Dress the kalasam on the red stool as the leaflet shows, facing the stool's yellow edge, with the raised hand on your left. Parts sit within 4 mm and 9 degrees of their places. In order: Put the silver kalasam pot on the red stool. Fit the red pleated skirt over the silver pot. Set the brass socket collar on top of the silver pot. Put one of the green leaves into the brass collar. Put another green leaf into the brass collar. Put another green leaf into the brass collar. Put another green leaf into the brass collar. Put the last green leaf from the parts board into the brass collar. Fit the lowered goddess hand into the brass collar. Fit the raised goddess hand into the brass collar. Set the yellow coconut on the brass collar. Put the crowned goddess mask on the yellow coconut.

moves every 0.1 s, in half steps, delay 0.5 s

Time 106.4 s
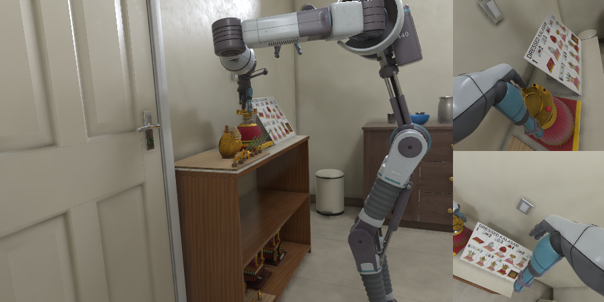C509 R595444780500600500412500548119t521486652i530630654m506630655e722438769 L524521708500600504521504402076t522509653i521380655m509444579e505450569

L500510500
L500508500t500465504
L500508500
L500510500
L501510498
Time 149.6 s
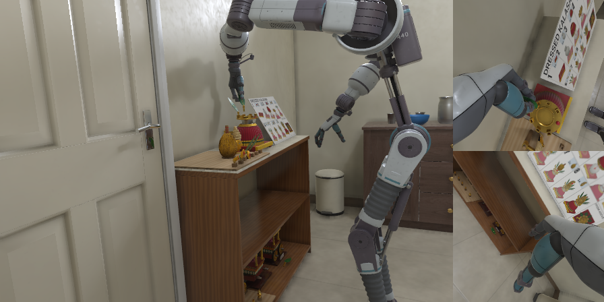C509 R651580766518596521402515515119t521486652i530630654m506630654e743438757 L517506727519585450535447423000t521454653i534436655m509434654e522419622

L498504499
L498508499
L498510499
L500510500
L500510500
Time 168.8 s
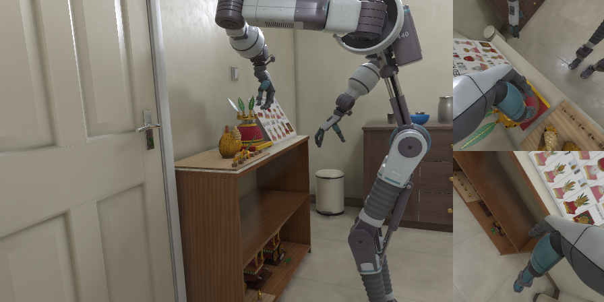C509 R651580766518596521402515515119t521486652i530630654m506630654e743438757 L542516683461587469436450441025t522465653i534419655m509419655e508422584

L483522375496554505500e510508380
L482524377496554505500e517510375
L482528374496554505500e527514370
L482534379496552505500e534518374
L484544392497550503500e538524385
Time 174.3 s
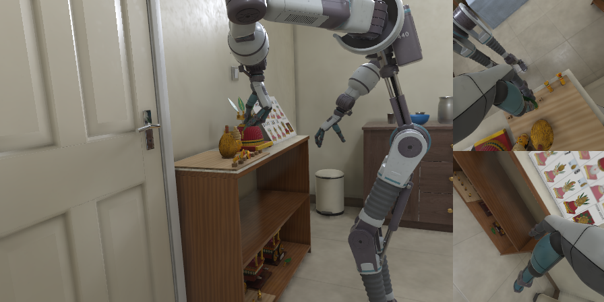C509 R651580766518596521402515515119t521486652i530630654m506630654e743438757 L523530615450582526427443538000t521453654i534435655m509435655e518432512

L494474550500432497500e476484559
L493470557500422497500e476480569
L492468559501418498500e480482564
L490470558501416498500e483486557
L489468556501416498500e486484554
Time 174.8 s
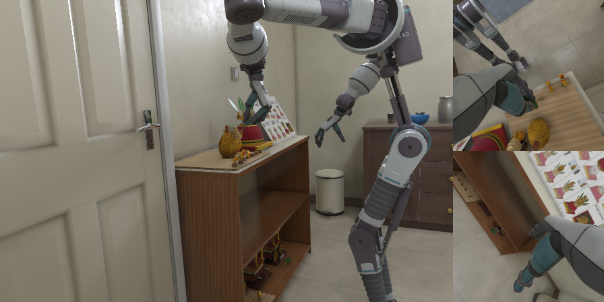C509 R651579766518596521402515515119t521486652i530630654m506630654e743438757 L522527618445582516421443523000t521453654i534435655m509435655e515431517

L487468555501416498500e489482546
L484468555503416497500e492488543
L484466555504416498500e496482536
L484470552503416500500e496484536
L483468551503418500500e498480530
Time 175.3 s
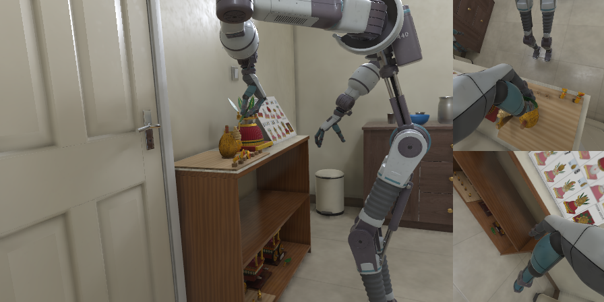C509 R651579766518596521402515515119t521486652i530630654m506630654e743438757 L520520630449583477424444468000t521453654i534435655m509435655e511427531

L481468550503418500500e499480528
L483468548503416500500e500478524
L484470547503416500500e502478523
L484474547503418500500e502480523
L483478548503418503500e502480525
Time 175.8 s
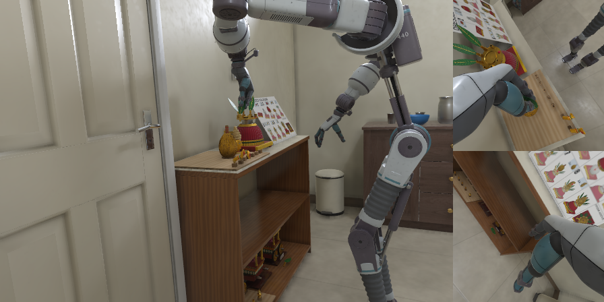C509 R651580766518596521402515515119t521486652i530630654m506630654e743438757 L517511644481584449469445422000t521453654i534435655m509435655e508422543

L484492549502418501500e499484528
L484494552502418501500m500503499e500486534
L484498549502418501500e501484533
L486496551503416503500e504478535
L487500549502416501500e503484537
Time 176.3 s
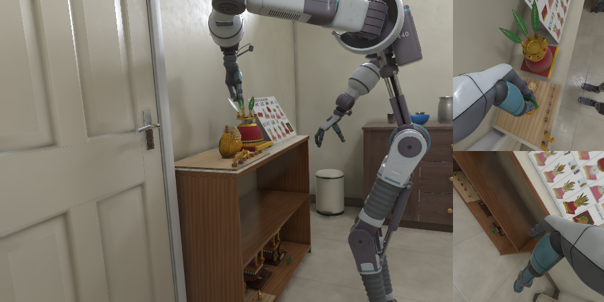C509 R651579766518596521402515515119t521486652i530630654m506630654e743438757 L514503657522584451532446422000t521453654i534435655m509435655e509416551

L488498551500418503500e503484542
L487500555500422503500e504486551
L488498563500430503500e506486561
L486498578502452501500e506494576
L486506588500474500500e507506587
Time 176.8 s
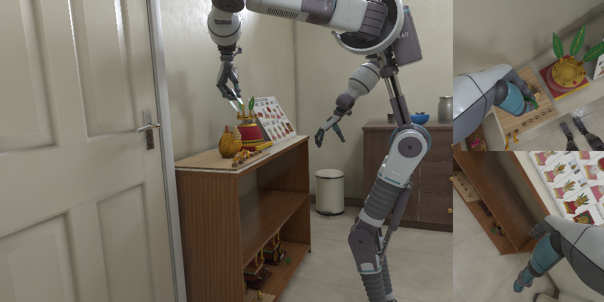C509 R651579766518596521402515515119t521486652i530630654m506630654e743438757 L510502673550585485581447473000t521453654i534435655m509435655e509411562

L486516581500490500500
L488516566
L495524540
L497516521
L498506506
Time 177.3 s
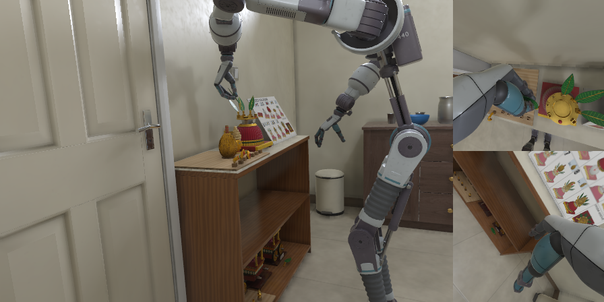C509 R651580766519596521402516515119t521486652i530630654m506630654e743438757 L506503693551585512584448517000t521453654i534435655m509435655e510410580

L500502500
hold
hold
L500502500
L500504500499500502500
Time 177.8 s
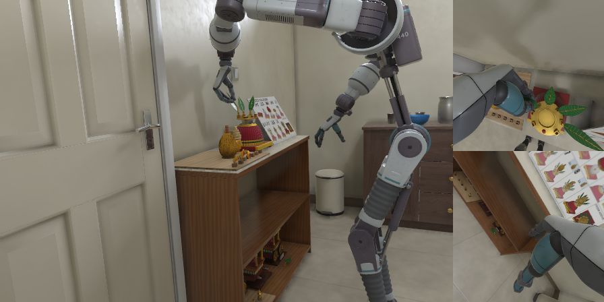C509 R651579766518596521402515515119t521486652i530630654m506630654e743438757 L504506703550586513584448518000t521453654i534435655m509435655e511414590

L501506498
L501508498499500502500
L500510500497500503500
L500510500
L500510500
L500510500
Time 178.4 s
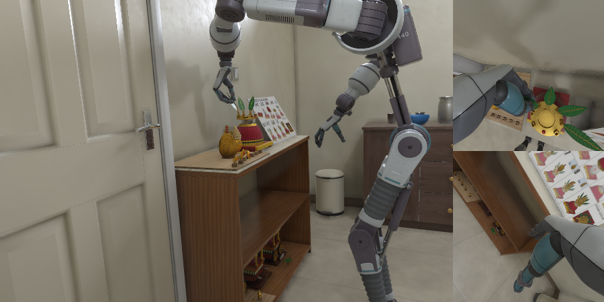C509 R651580766518596521402515515119t521486652i530630654m506630654e743438757 L504507703550586513584449518000t521453654i534435655m509435655e511414590

L500510500
L500510500
L500512500
L500510500
L500508500e500498503
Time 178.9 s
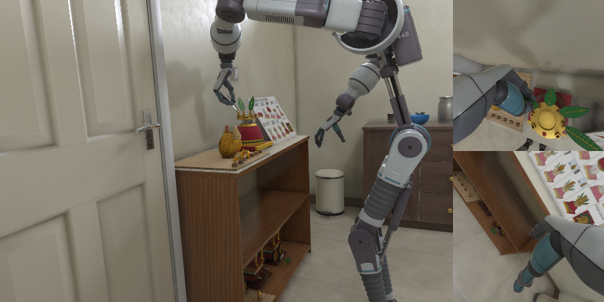C509 R651580766518596521402515515119t521486652i530630654m506630654e743438757 L504510703548587511585450519000t521453654i534435655m509435655e511415591

Le502496501
L500502500
Lm500504498
hold
hold
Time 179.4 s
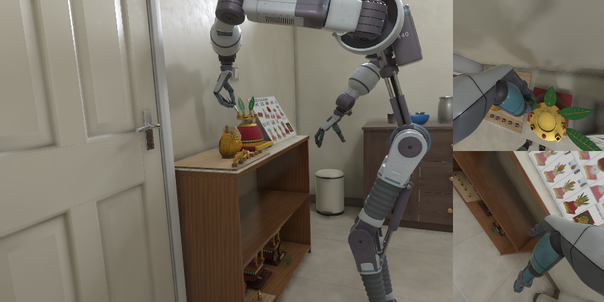C509 R651580766518596521402515515119t521486652i530630654m506630654e743438757 L504512703548587511585450519000t521453654i534435655m509435655e511417592

hold
Lt500496499i500502499m500502499
Lt499500500i500501500m499500500
Lt500501500i500499500m500499500
Lm500499500
